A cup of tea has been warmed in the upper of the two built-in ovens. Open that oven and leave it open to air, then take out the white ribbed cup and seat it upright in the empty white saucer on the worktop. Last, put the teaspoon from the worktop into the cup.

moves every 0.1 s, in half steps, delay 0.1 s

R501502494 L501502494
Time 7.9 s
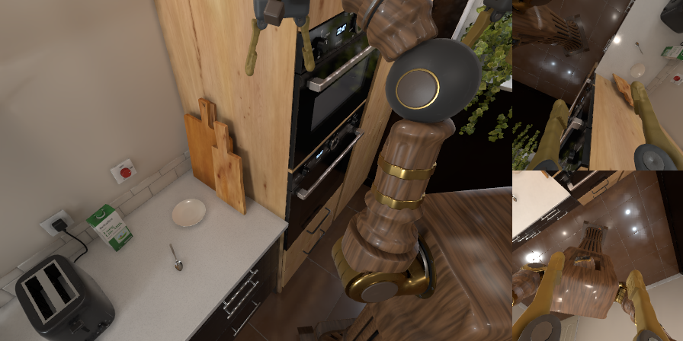C546 R601561374501600500600499507100e656541332 L507561378500600500400500493100e547539318

R498500500501502504500
R495504509501502506500
R491512525504506514500
R485520540504510520496
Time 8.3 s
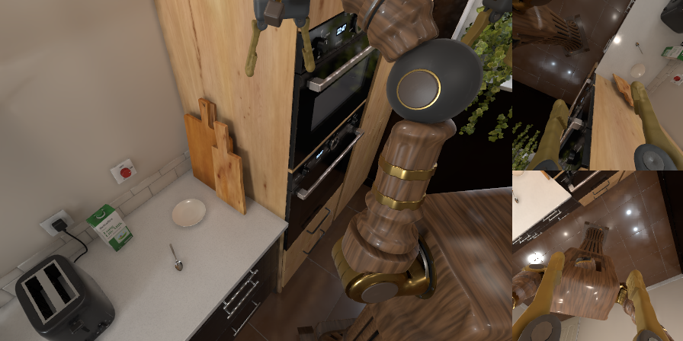C546 R600561375499600500600501506100e657541332 L507561377500600500400500493100e548539317

R479528559507516527500
R473534574508520535496
R468538583511522539500
R467538587511522541496
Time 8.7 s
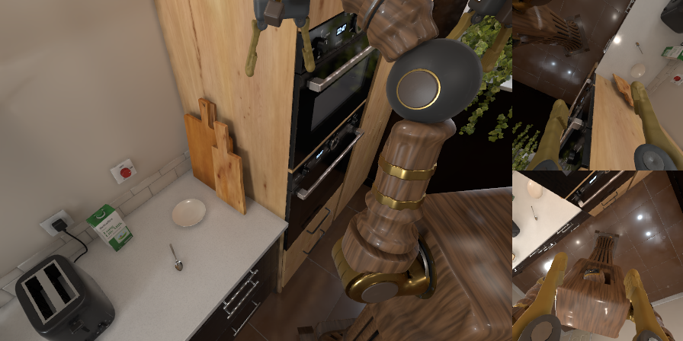C546 R596566385483599504599517498092e660542335 L507561378500600500400500493100e547539317

R467538589511522541500
R467538589511522543496e519536574
R469538591511522543500e520538576
R469538591511522543496e519540574
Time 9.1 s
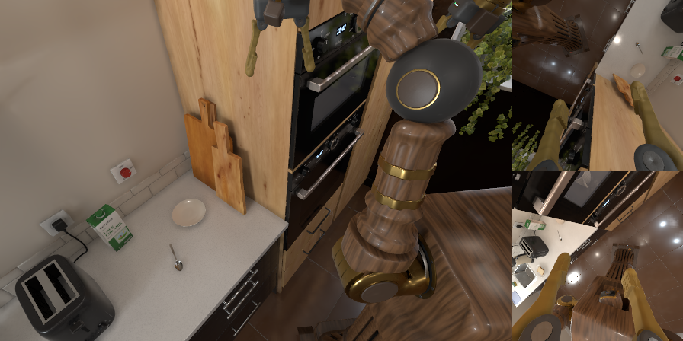C546 R590572400463592513591539487084e666544340 L507561378500600500400500493100e547539317

R473536590511522543500e515540571
R473536588511524543495e513540571
R477534588511524543500
R479534585511522541494
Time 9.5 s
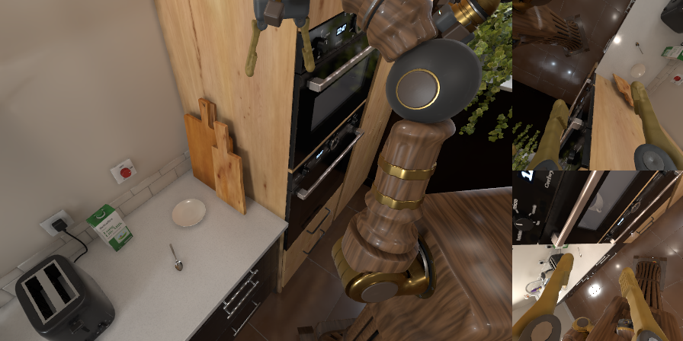C546 R585578415444580523577560479075e672548346 L507561378500600500400500493100e547540317

R481532587513522541500
R483534587513522541495
R483532587513522543500
R483532585513522543494
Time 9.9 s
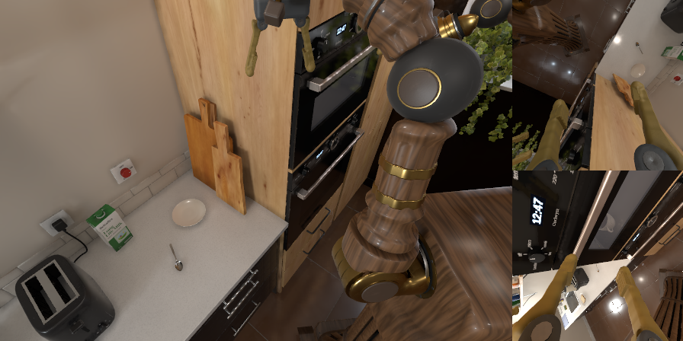C546 R582584430431564535559577475065e675552352 L507561378500600500400500493100e548539317

R484530581511522541500
R485528572511520537495
R487522558510516529500
R491516539507512521500
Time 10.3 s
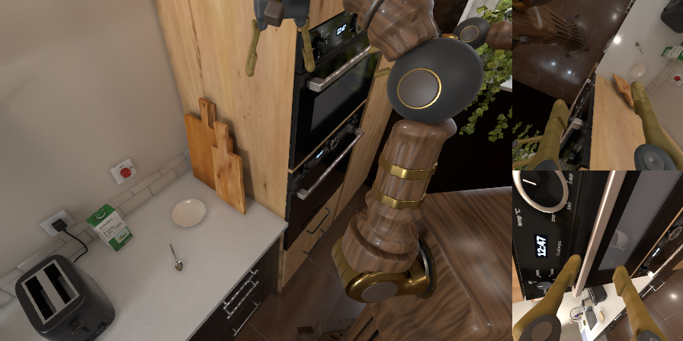C546 R579589444424545547537589474054e676557360 L507561378500600500400500493100e548539317

R495506521506508513500
R497502506503504508500
hold
hold
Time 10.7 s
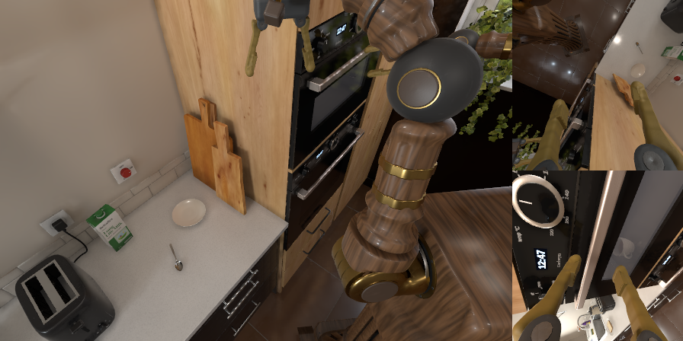C546 R578591449423538551529592475054e676560363 L507561378500600500400500493100e548539317

R499496494
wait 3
R499494492
R499494490
hold
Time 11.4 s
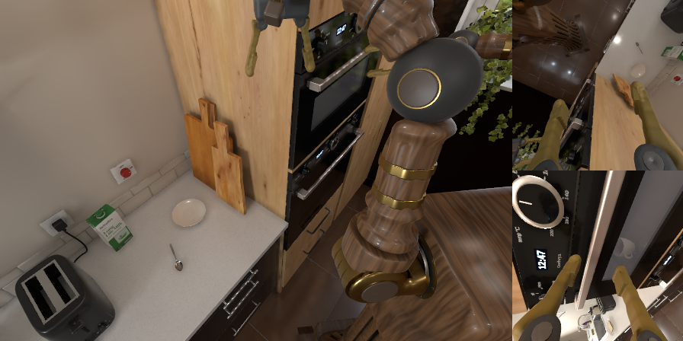C546 R578591449423538551529592475054e676561363 L507561378500600500400500493100e548539317

R499496490
hold
hold
R497498494
R486500502
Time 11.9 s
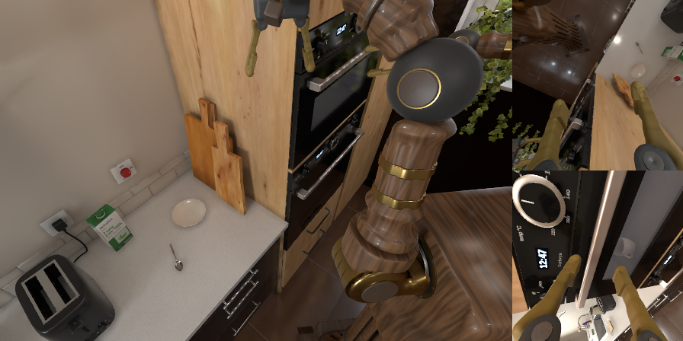C546 R578591448423538551529592475054e676560363 L507561378500600500400500493100e548539317

R473502509
R458508521500498500500
R447512529
R445518529
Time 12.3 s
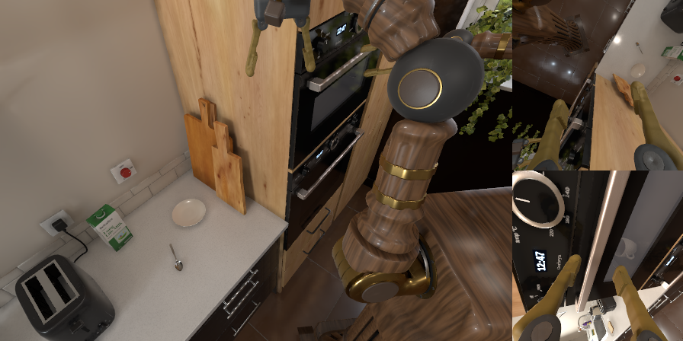C546 R575591450423538551529592475054e672561365 L507561378500600500400500493100e548539317

R451518524
R462514515502500500500
R475508507
R486504502
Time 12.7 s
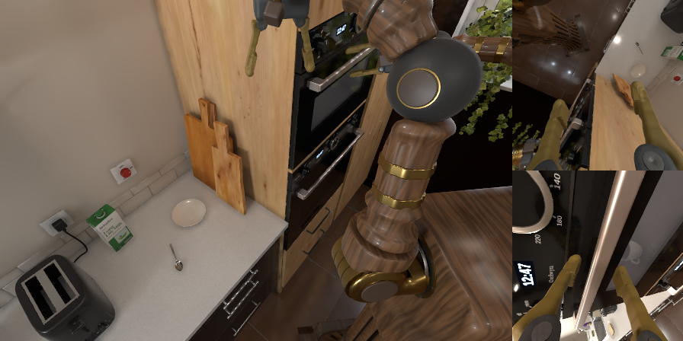C546 R566594456422538550529592475054e664566370 L507561378500600500400500493100e548539317

hold
hold
R499496492502500500460
R499496492500500500460
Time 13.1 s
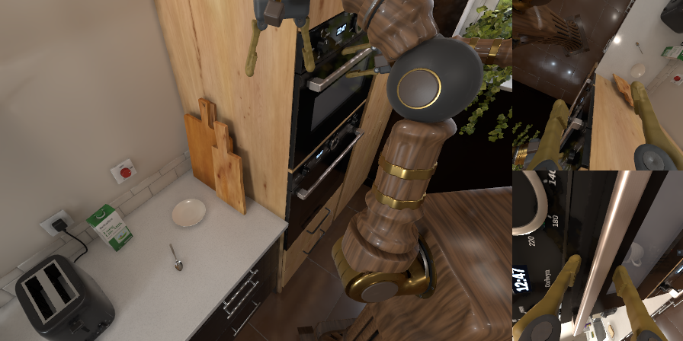C546 R565595457422538550529592475054e662567371 L507561378500600500400500493100e548539317

R499496492500500500460
R499498492500500500460
R499498492502500500475
hold
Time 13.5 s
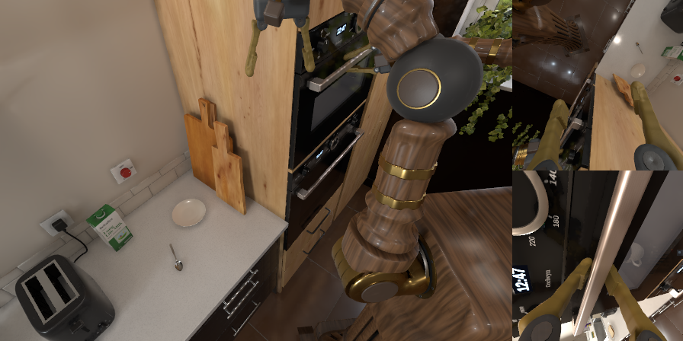C546 R564595457422538550529592475018e662567371 L507561378500600500400500493100e548539317

R501498492
R504498487502498502500
R510500483504498503500
R521502473507498507500
R537506461511500511500
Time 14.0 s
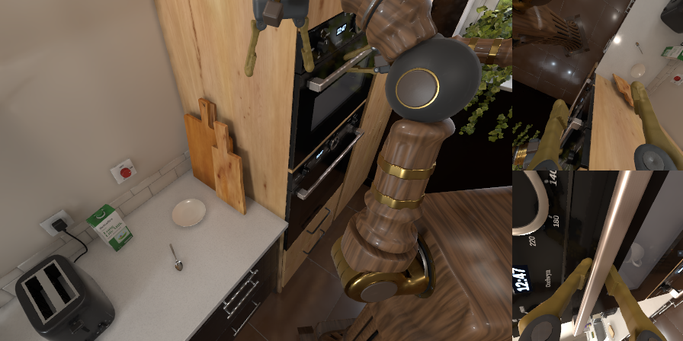C546 R564595457422538551529593475018e663567371 L506561378500600500400500493100e548539317

R557514442516500516500
R574522428519498522500
R586534417521498526500
R590544414521498526500
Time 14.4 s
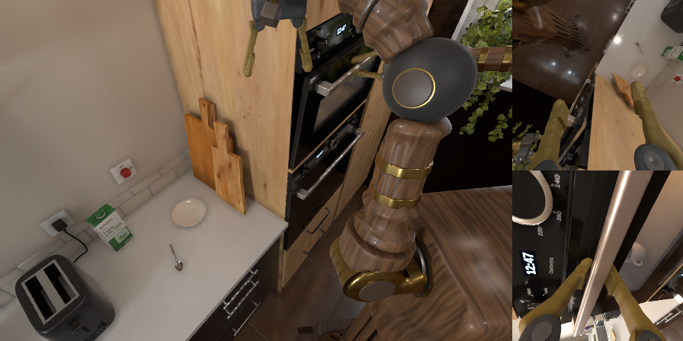C546 R571596452420525554519597483017e675567369 L506561378501600500400501493100e548539317

R588552416523498525500e618606521
R585560421523500525500e609620520
R579566423526500527500 L501504496500502498500
R576572428526500527500 L499510496498506496500
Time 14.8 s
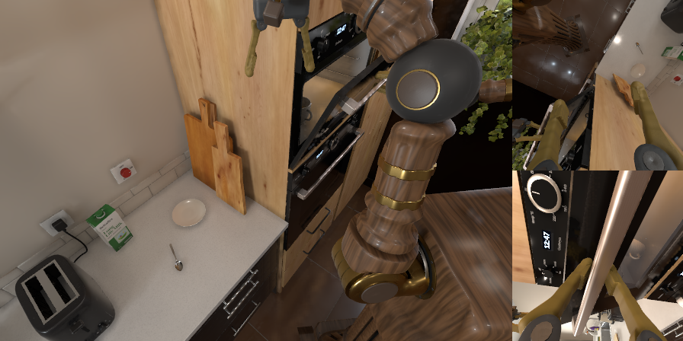C546 R585603439417504555503600497018e696578370 L507561377500600500400500493100e547540317

R572580432526502527500 L499520494495510493500
R569586437526502527500 L495530493493514489500
R565594441526502527500 L491542491492520483500
R560600446526502529500 L489552491489524479500
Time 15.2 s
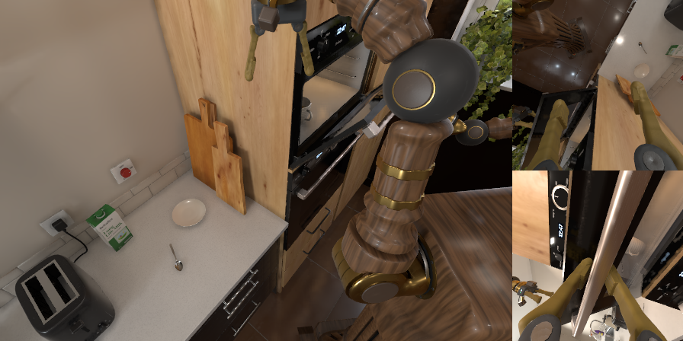C546 R598614428418481555486598512017e711600370 L507563377504600498400504497100e546539317

R554606451524502529500 L489560491487528475500
R549610456524502527500 L489562491485530474500
R544616462524502527500 L487564492485532474500
R538620467524502527500 L487564492487530473500
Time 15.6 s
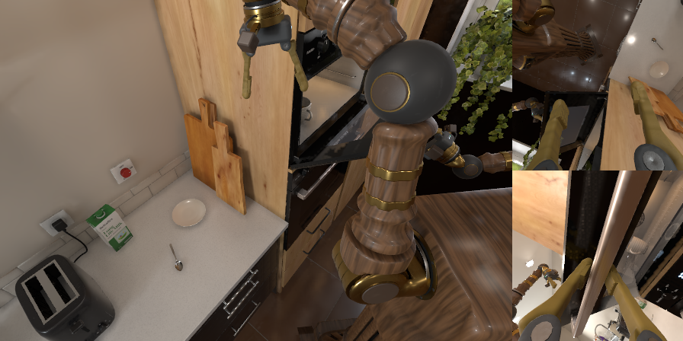C546 R607629420424459551469591527017e716621368 L505572376516598489402517511100e540540318

R533624472526502527500 L487564492487530473500
R525626477526502527500 L485564494485530474500
R518628484524502527500 L485564494485530474500
R513624488524502527500 L485560494485530476500
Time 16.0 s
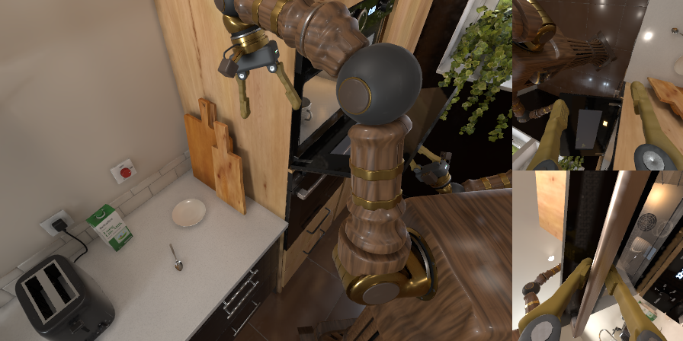C546 R614647414433439543453579540017e710637370 L503583374528593478409533526100e531541321

R505616495521502524500 L487554494487526477500
R502600500519502520500e404602502 L489546495490522481500
R498576502512504515500e417580498 L492534497492516487500e448534553
R496550502507504511500e433560496 L494522497495512491500e451532544
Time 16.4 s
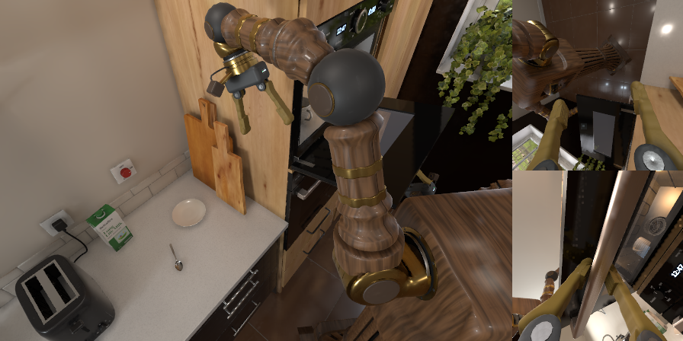C546 R616666412444424534442565549017e697654372 L500592373536587466420547536100e524544324

R496526502 L496512497e461528539
R496510502502502502500
hold
hold
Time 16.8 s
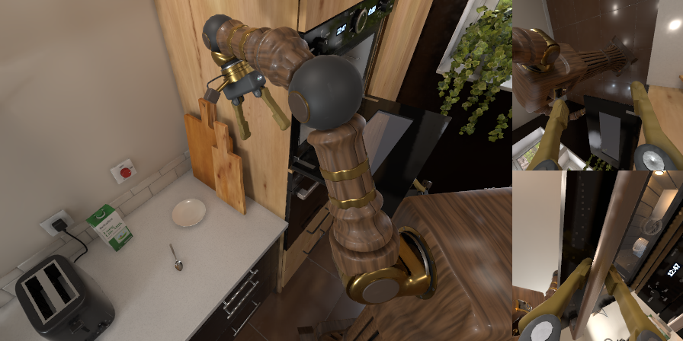C546 R616673412449420532439560552017e691660371 L500595373538584462424552539100e518545324

R496498502
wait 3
L498500496
hold
hold
R500496498500500500500 L499500496
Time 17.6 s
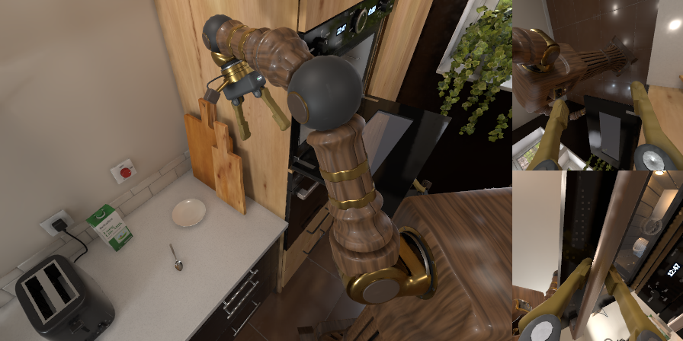C546 R616673412449420531439560552017e691660371 L500595373538584462424552539100e518545323

hold
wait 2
R501496496
hold
hold
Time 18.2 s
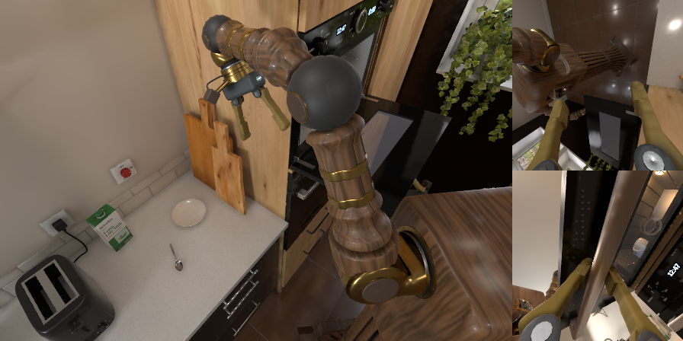C546 R616673412449420532439560552017e691660370 L499595373538584462424552539100e518545323

hold
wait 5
Le481524545
Le469526538
R501496496500500500527 Le460528533
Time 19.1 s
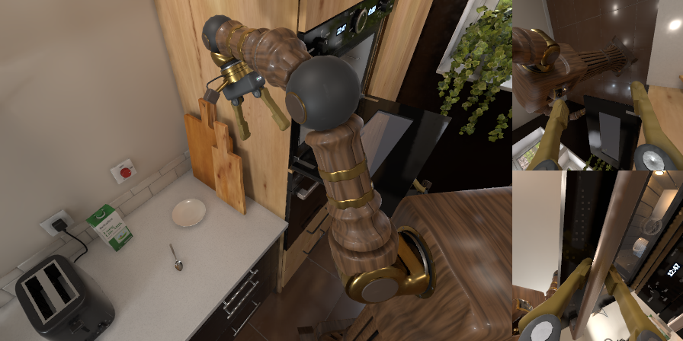C546 R616673412449420532439560552017e692660370 L499595373538584462424552539100e518545323

L503502494500502502500
L509506495501504504500
L520514497501510510500e521508552
L530520500504514516500e539502552
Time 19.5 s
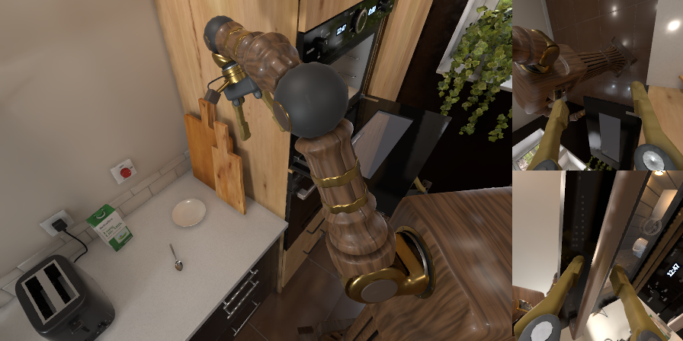C546 R616673412449420532439560552043e692660370 L500596374536585461424551540100e514546321

R501500494 L540528501505522524500e553498550
R501508494 L549536504506526530500
R505518489500502498500 L553542505506530533500
R510528483 L555544507506532533500
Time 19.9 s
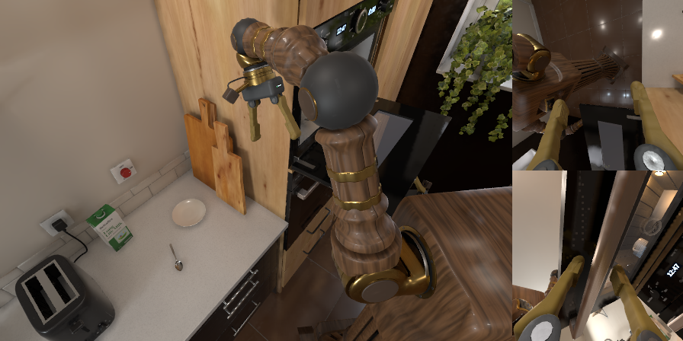C546 R617674412449420532439559552044e691661370 L506601375520589460423540551100e522543321

R517536476 L558544509506532533500
R523540471 L557544507506532533500
R526540468 L558544509506532535500
R528536468 L558544509506532533500
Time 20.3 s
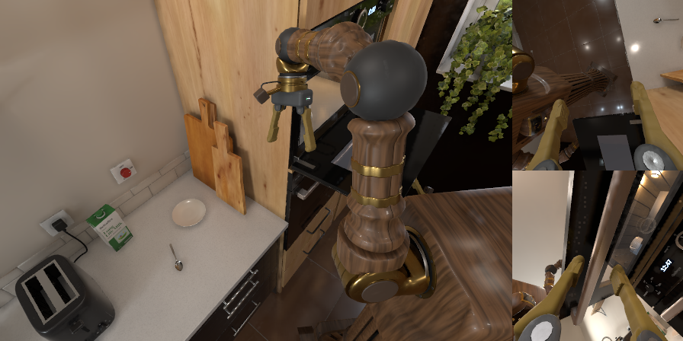C546 R620680409449420532440560553044e691663369 L515609377495592461428524565100e535540320

R525530471 L558542509506532533500
R521522475498500500500 L558542509506532533500e573518547
L558542509506532533500e569522548
R507504489 L558542509506534533500e553522550
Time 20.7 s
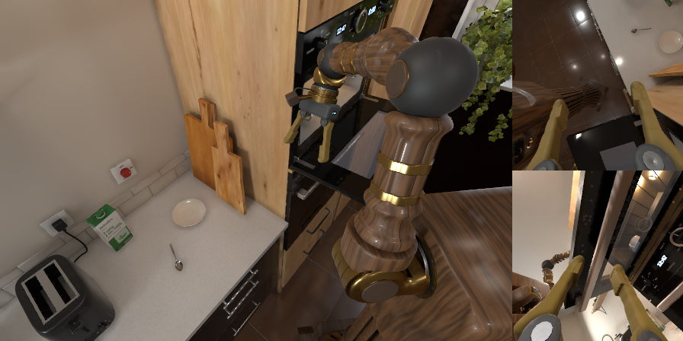C546 R624685405449421533440560552044e692666366 L525616379470589467438508578100e549540321

L558542509506534533500e539524554
L558542511506532533500e528524559
L560542511506532533500e524528565
L560542511506532533500e527532571
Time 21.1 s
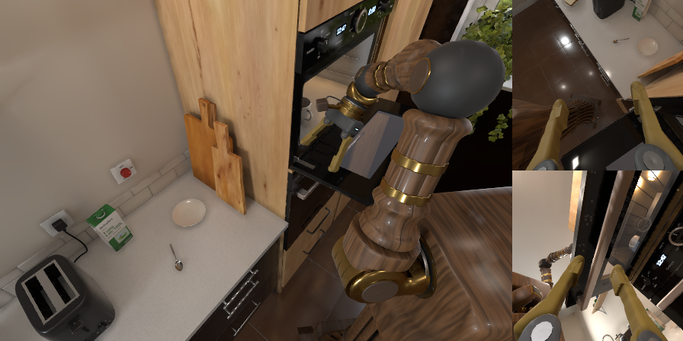C546 R624685405449421533440560552044e692666366 L534623382447582477453495588100e557542322

L560542511506532533500e530536575
L560542511506532533500e532540581
L560542513506534533500e535544584
L562542512504534532500e537550586
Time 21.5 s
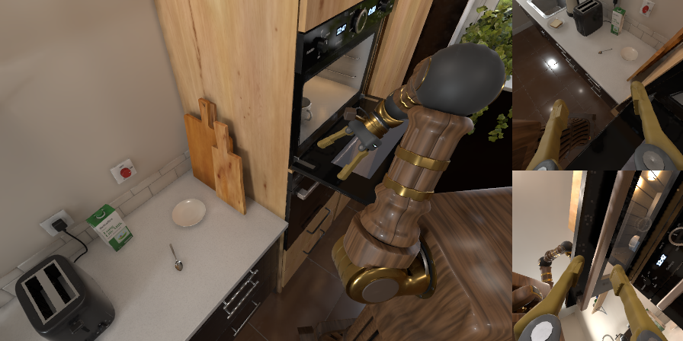C546 R624685405449421533440560552044e692666366 L544631384429570490472485595100e562544327

L560540513504532532500e541556584
L556536515504532530500e543560581
L542524527501530526500e528558579
L525512541497528521500e504552582
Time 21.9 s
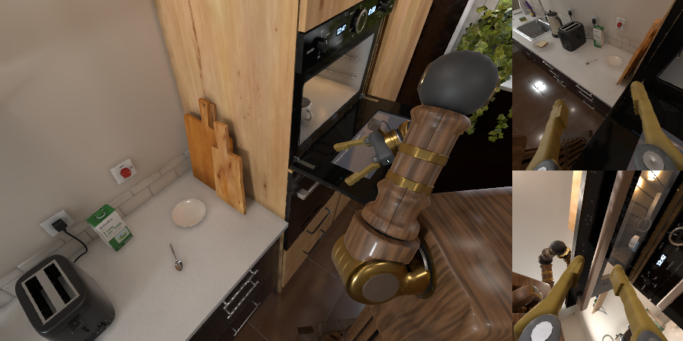C546 R624685405449421533440560552044e692666366 L553637388417555506494480598100e569550335

L504492560492522513500e465544589
L481478577487520506500e429542596
L470468595482520502500e413542594
L465468605482522500500e424546584
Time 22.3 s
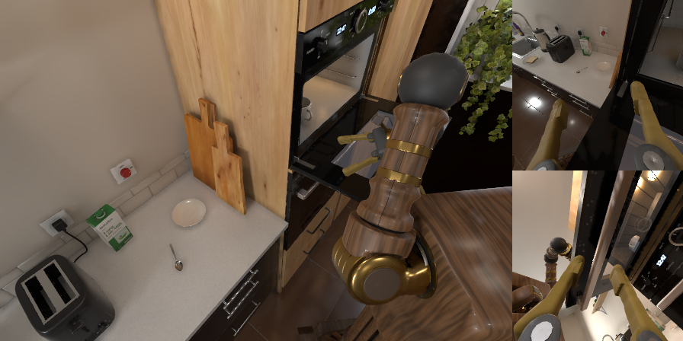C546 R624685405449421533440560552044e692666366 L554636398415550514508485599100e566555344

L472474616486526502500e453552574
L483482623488530503500e478558567
L494490630493536507500e496564565
L503498635495542509500e506570566
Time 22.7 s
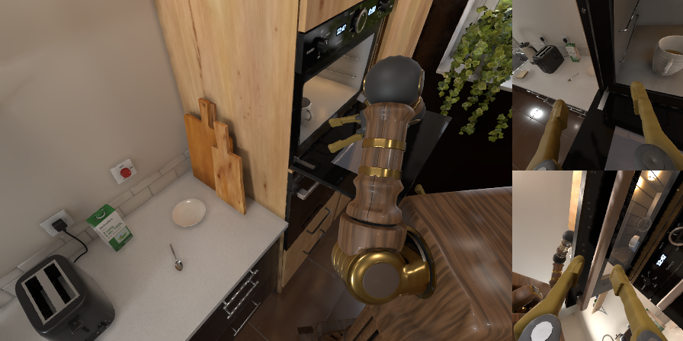C546 R624685405449421533440560552044e692666366 L549632418417551522522494597100e555559353

L509502636499544510500e510576565
L513504635499546508500
L514502623499542508500
L514502607499538508500
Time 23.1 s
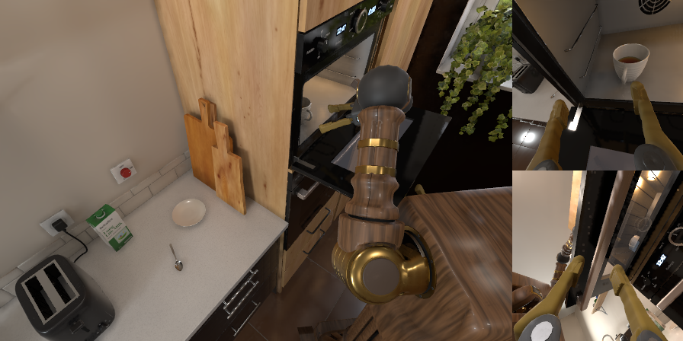C546 R624685405449421533440560552044e692666366 L550633441421548539544498590100e556566360

L510500579501530506500
L509500555501522504500
L506498531
hold
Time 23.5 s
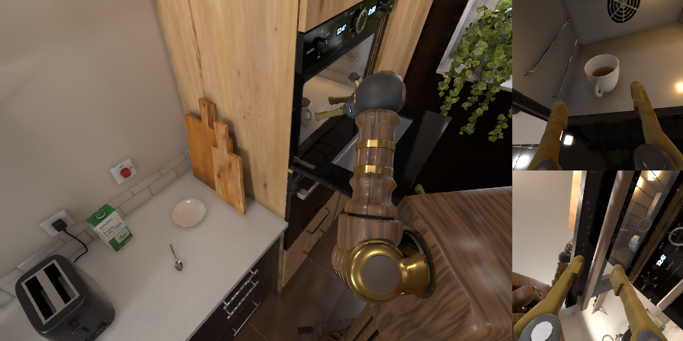C546 R624685405449421533440560552044e692666366 L551634455427545550557501582100e557572364

L502498502502504500500
hold
hold
hold
